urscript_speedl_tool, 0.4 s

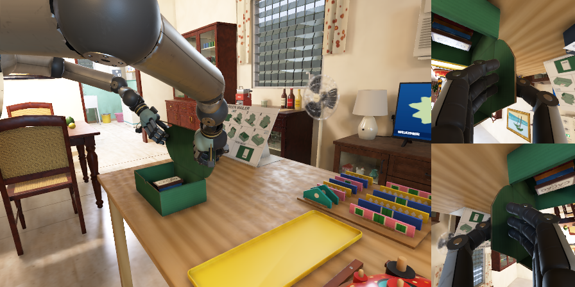R -26 233 756, -6 70 71, -100 0 -8, 13, tips 0 -16 145, 23 14 147, 0 14 146, -23 15 147. L -217 228 1026, 65 70 -30, 42 0 91, 11, tips 0 15 144, 23 -14 146, 0 -14 146, -23 -14 146. Base. Camera 411, -1 25 97, 100 4 0

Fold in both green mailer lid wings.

speedl(in_tool([0.002, 0.071, -0.003, 0.93, 0.01, 0.92]), a=5) # right
rq_move(255) # right
set_thumb([0.000, 0.001, 0.000]) # right
set_index([0.000, -0.004, -0.002]) # right
set_middle([0.000, -0.005, -0.002]) # right
set_ring([0.000, -0.004, -0.002]) # right
speedl(in_tool([0.004, -0.071, -0.003, -0.94, 0.00, -0.90]), a=5) # left
rq_move(255) # left
set_thumb([0.000, 0.011, 0.007]) # left
set_index([0.000, -0.006, 0.004]) # left
set_middle([0.000, -0.005, 0.003]) # left
set_ring([0.000, -0.004, 0.003]) # left
set_base([0.000, 0.000, 0.000])
